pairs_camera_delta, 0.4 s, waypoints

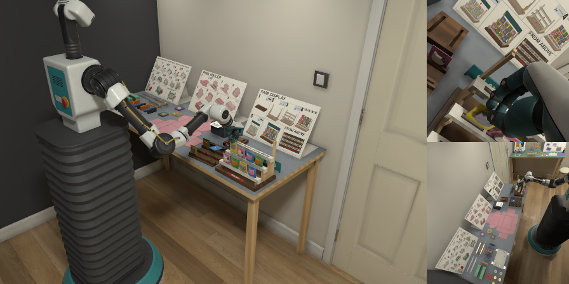R 100 -9 1797, 7 87 49, 66 -41 63, 0, tips 15 41 124, 24 54 125, 6 52 125, -10 43 56, -22 42 51. Base. Camera 1798, 0 -88 -47

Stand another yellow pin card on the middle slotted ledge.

position x=+0 y=+4 z=+5 rotation rx=-0.6 ry=+0.9 rz=-0.3 grip=+1 thumb thumb_x=+0 thumb_y=+9 thumb_z=-3 index index_x=-1 index_y=-4 index_z=-1 middle middle_x=+0 middle_y=-5 middle_z=-2 ring ring_x=+0 ring_y=+0 ring_z=+1 little little_x=+0 little_y=+0 little_z=+1 | base forward=+0 left=+0 turn_left=+0.0
